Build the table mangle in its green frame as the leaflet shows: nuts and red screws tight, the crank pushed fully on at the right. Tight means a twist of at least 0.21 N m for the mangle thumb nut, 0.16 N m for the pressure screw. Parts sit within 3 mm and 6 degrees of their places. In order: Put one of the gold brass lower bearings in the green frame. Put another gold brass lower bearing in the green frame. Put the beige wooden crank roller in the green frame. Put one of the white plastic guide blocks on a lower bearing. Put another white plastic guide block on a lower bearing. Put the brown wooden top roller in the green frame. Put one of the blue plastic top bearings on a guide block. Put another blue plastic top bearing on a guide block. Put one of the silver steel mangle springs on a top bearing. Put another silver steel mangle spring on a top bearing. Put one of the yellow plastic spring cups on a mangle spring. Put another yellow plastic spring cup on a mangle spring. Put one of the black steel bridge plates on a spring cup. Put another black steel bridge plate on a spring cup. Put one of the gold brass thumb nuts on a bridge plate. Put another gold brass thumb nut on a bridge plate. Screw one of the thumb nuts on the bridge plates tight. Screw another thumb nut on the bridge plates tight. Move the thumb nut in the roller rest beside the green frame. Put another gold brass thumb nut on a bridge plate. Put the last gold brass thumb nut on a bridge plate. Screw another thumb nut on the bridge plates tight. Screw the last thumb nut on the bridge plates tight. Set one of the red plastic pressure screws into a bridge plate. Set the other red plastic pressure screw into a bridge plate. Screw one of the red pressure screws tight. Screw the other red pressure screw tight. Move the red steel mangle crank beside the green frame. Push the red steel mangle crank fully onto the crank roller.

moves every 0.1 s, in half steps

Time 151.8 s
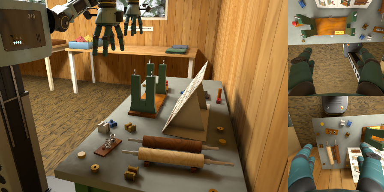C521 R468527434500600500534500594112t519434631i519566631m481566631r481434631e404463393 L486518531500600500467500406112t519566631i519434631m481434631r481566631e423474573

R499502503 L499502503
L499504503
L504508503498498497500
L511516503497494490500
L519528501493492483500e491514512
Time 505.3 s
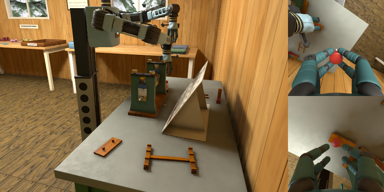C521 R539594606499600500536500407029t519477631i519523631m481523631r481477631e508522539 L553539643500600500480500598008t519512630i519488630m481488630r481512630e501498699

R503558496503474496500
hold
hold
R497500499
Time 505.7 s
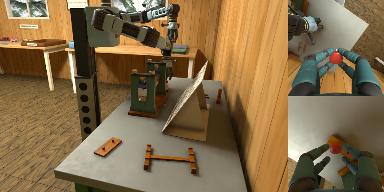C521 R540601606500600500547500412029t519477631i519523631m481523631r481477631e507525540 L553539643500600500480500598008t519512630i519488630m481488630r481512630e501498699

R497500499500500500500
hold
hold
R500512500
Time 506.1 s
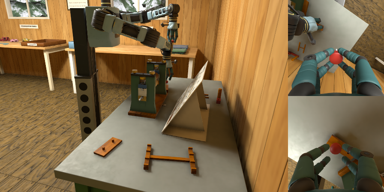C521 R540601606500600500547500412029t519477631i519523631m481523631r481477631e507525540 L553539643500600500480500598008t519512630i519488630m481488630r481512630e501498699

R501526502
R501532502
R500528500
R499518498
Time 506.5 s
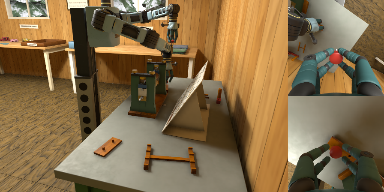C521 R540605607500600500547500412029t519477631i519523631m481523631r481477631e506528542 L553539643500600500480500598008t519512630i519488630m481488630r481512630e501498699

hold
R497502499
hold
hold
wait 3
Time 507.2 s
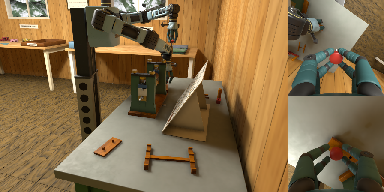C521 R540607607500600500547500412029t519477631i519523631m481523631r481477631e506528542 L553539643500600500480500598008t519512630i519488630m481488630r481512630e501498699

R499496498
hold
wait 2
Rt500505500i500496500m500495500r500504500
hold
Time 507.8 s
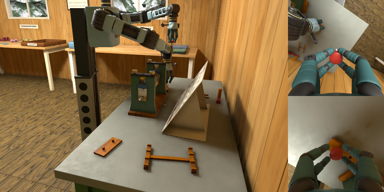C521 R541607607500600500547500412028t519478631i519522631m481523631r481477631e506528542 L553539643500600500480500598008t519512630i519488630m481488630r481512630e501498699

Rt500505500i500496500m500495500r500504500
Rt500505500i500496500m500495500r500504500
Rt500505500i500496500m500495500r500504500
Rt500505500i500496500m500495500r500504500
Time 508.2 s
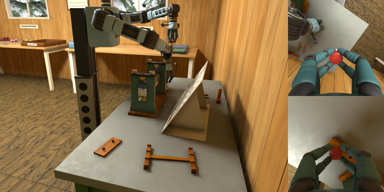C521 R540607607500600500547500412017t519484631i519517631m481517631r481482631e506528542 L553539643500600500480500598008t519512630i519488630m481488630r481512630e501498699

Rt500505500i500496500m500495500r500504500
Rt500499500i500496500m500499500r500505500
Rt500499500i500496500m500500499r500499500
Rt500503499i500497499m500494498r500503499
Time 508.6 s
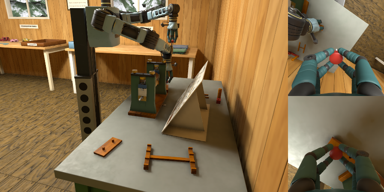C521 R540607607500600500547500412012t519486631i519514631m481516632r481484631e506528542 L553539643500600500480500598008t519512630i519488630m481488630r481512630e501498699

Rt500509497i500493497m500488495r500509496
Rt500512496i500489495m500484494r500515494
R496494497t500508496i500491496m500488495r500512495
R496470497t499507497r500510496
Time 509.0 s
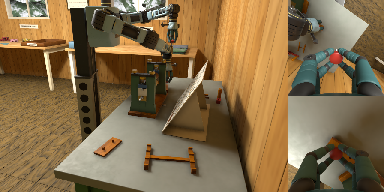C521 R541607607500600500547500412007t519489631i519513630m481513631r481487630e506528542 L553539643500600500480500598008t519512630i519488630m481488630r481512630e501498699

R496440497500498500500m500488496r500509497
R495406496500486500500t499506498
R496382493500468500500t499507497i500490496m500487495r500511496
R492364486498446501500t499509497i500488495m500485494r500512495
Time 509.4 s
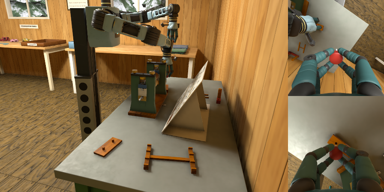C521 R540594607500600500553500415007t519489630i519512630m481513631r481487630e508522538 L553539643500600500480500598008t519512630i519488630m481488630r481512630e501498699

R489352476498428501500t499510496i500487494m500484493r500514494
R481348462498412501500
R475350448499402503500
R465358430499396503500
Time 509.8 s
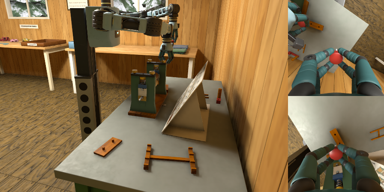C521 R538569601501600500585500448006t519489630i519512630m481513631r481487630e509509530 L553539643500600500480500598008t519512630i519488630m481488630r481512630e501498699

R460370417499394503500
R452384403498394501500
R448396392498394501500
R441410379497396502500
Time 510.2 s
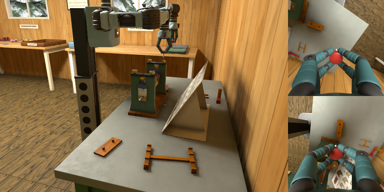C521 R531548586501600501600499507006t519489630i519512630m481513631r481487630e505500514 L553539643500600500480500598008t519512630i519488630m481488630r481512630e501498699

R440426373497400504500
R439454376497410504500
R445486386497422504500
R457526416497438502500
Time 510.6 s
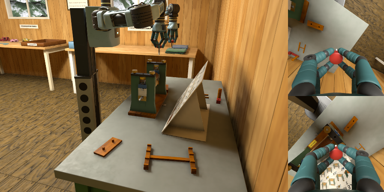C521 R523539568501600501585499553006t519489630i519512630m481513631r481487630e494499495 L553539643500600500480500598008t519512630i519488630m481488630r481512630e501498699

R473552448497452502500 Lt499492497i501514494m501515493r501486495
R486548476 Li501514494m501515493r501486495
R493528492499486503500 Li501514494m501515493r501486494
hold
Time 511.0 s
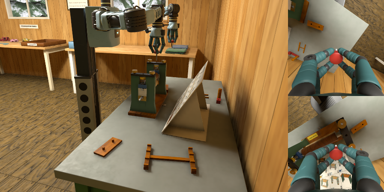C521 R518546559500600500568500573006t519489630i519512630m481513631r481487630e489503490 L553539643500600500480500598008t519512630i519488630m481488630r481513631e501498699

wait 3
Li501513494m501515493r501486494
Li501513494m501515493r501486494
R498500501 Li501513494m501515493r501486494
Li501513494m501515493r501486494
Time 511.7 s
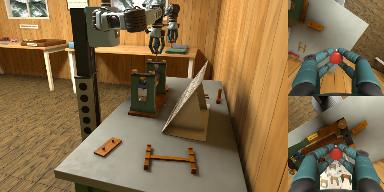C521 R518547559499600500568500574006t519489630i519512630m481513631r481487630e489503490 L553539643500600500480500598008t519512630i519488630m481488630r481513631e501498699

Li501513494m501515493r501486494
R498498501 Li501513494m501515493r501486494
Li501513494m501515493r501486494
Li501513494m501515493r501486494
Li501513494m501515493r501486494 B500499499
Li501513494m501515493r501486494 B499493490
Li501513494m501515493r501486494 B497483473
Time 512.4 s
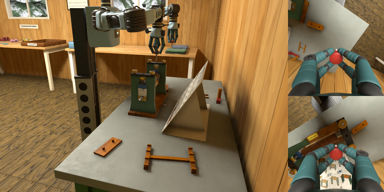C521 R518547558499600500568501573006t519489630i519512630m481513631r481487630e488503488 L553539642500600499481501598008t519512630i519488630m481488630r481513631e502498697

Li501513494m501515493r501486494 B495472455
Li501513494m501515493r501486494 B493464443
Li501513494m501515493r501486494 B492460438
Li501513494m501515493r501486494 B492462441
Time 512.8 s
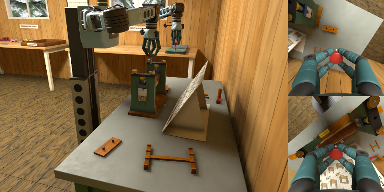C521 R509547535499600500577500563006t519489630i519512630m481513631r481487630e466503466 L555539613500600500494500600008t519512630i519488630m481488630r481513631e513498670

Li501513494m501515493r501486494 B494469451
Li501513494m501515493r501486494 B496479468
Li501513494m501515493r501486494 B499491486
Li501513494m501515493r501486494
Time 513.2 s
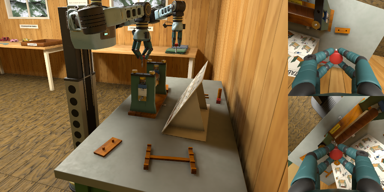C521 R496546514500600500585500553006t519489630i519512630m481513631r481487630e450503454 L552539586500600500507500600008t519512630i519488630m481488630r481513631e517498652

Li501513494m501515493r501486494
Li501513494m501515493r501486493
Li501513494m501515493r501486493
Li501513494m501515493r501486493
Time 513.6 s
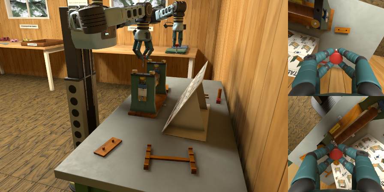C521 R498547514499600500585500553006t519489630i519512630m481513631r481487630e450503454 L553539586500600500507500600008t519512630i519488630m481488630r481513631e518498651

Li501513494m501515493r501486494
Li501513494m501515493r501486494
Li501513494m501515493r501486494
Li501513494m501515493r501486494
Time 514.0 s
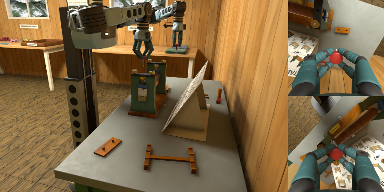C521 R497546514499600500585501553006t519489630i519512630m481513631r481487630e450503454 L552539586500600500507500600008t519512630i519488630m481488630r481513630e518498652

Rt499508497i501487495m501484493r501514494 Li501513494m501515493r501486494
Li501513494m501515493r501486494
Li501513494m501515493r501486494
R497490479500504500500 L479498491500504500500i501513494m501515493r501486494
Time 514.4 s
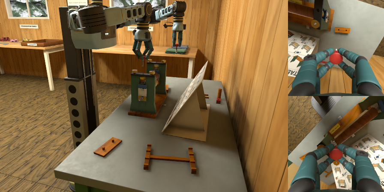C521 R497546514499600500585500553006t519489630i519512630m481513631r481487630e450503454 L552539586500600500507500600008t519512630i519488630m481488630r481513630e518498652

R500474447500510500500 L454498480500510500500i501513494m501515493r501486494
R502472426499514498500i501487494m501484492r501514494 L420498465500520500500i501513494m501515493r501486494
R500482419499516498500i501487494m501484492r501514494 L394498454500532500500i501513494m501515493r501486494
R500512438499514498500i501487494m501484493r501514494 L377502448501538502500i501513494m501515493r501486494
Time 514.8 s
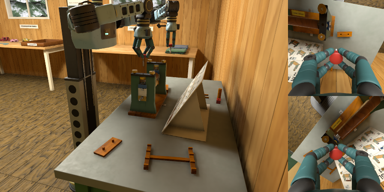C521 R498543503500600500588500547006t519489630i519512630m481513631r481487630e443502451 L539539580501600500519500598008t519512630i519488630m481488630r481513630e518498651

R498542464500510500500i501488494m501484493r501514494 L371506446501542502500i501513494m501515493r501486494
R499550487i501488494m501484493r501514494 L386516452501536502500i501513494m501515493r501486494
R498536497i501488494m501484493r501514494 L410526463501530502500i501513494m501515493r501486494
Ri501488494m501484493r501514494 L442542475501520502500i501513494m501515493r501486494
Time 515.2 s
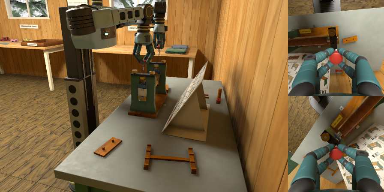C521 R498549500500600500590500544006t519489630i519512630m481513631r481487630e440505450 L522542573501600500539499592008t519512630i519488630m481488630r481513630e519498647

Ri501488495m501484493r501514494 L470558487i501513494m501515493r501486494
Ri501488495m501484493r501514494 L487552493499506503500i501513494m501515493r501486494
Ri501488495m501484493r501514494 L495534498i501513494m501515493r501486494
Ri501488495m501484493r501514494 Li501513494m501514493r501486494
